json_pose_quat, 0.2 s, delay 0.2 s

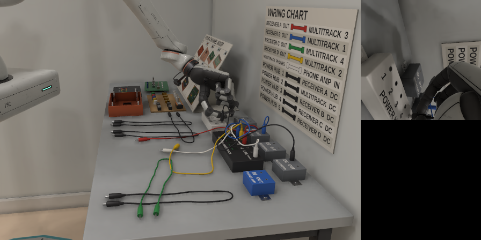R 665 350 53, 28 -65 -71, 93 37 2, 0, tips 23 54 154, 28 79 158, 9 64 89, -15 62 79, -31 60 72. Base. Camera 748 -704 422, -20 92 -34, 98 21 0
{"arm": {"position": [0.665, 0.350, 0.053], "rotation": [0.323, 0.523, 0.761, -0.207], "gripper": 0.000, "thumb": [0.023, 0.054, 0.154], "index": [0.028, 0.079, 0.158], "middle": [0.009, 0.064, 0.089], "ring": [-0.015, 0.062, 0.079], "little": [-0.031, 0.060, 0.072]}, "base": [0.000, 0.000, 0.000]}

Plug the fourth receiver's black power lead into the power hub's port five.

{"arm": {"position": [0.663, 0.349, 0.050], "rotation": [0.321, 0.521, 0.763, -0.209], "thumb": [0.028, 0.071, 0.145], "index": [0.030, 0.060, 0.146], "middle": [0.009, 0.064, 0.090], "ring": [-0.015, 0.061, 0.079], "little": [-0.030, 0.059, 0.073]}}
